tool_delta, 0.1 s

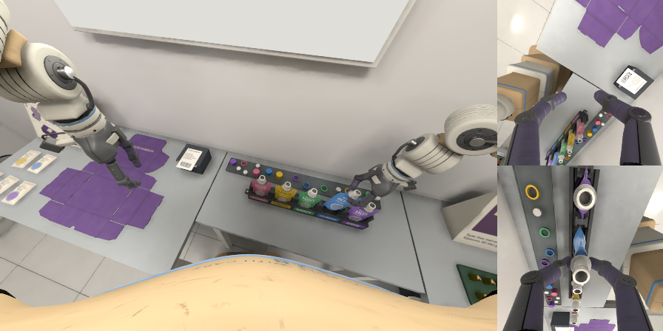R 336 504 231, -20 98 4, -25 -1 -97, 15, tips 0 -16 146, 0 16 146. L -277 344 220, 0 100 0, -32 0 95, 40, tips 0 29 146, 0 -28 146. Base. Head 0 55. Camera 684, 0 82 57, 100 0 0

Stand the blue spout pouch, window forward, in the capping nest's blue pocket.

R494499526499515500486t500505498i500492497 L500501500500500500501t500501500i500499500 B500500500 E500500
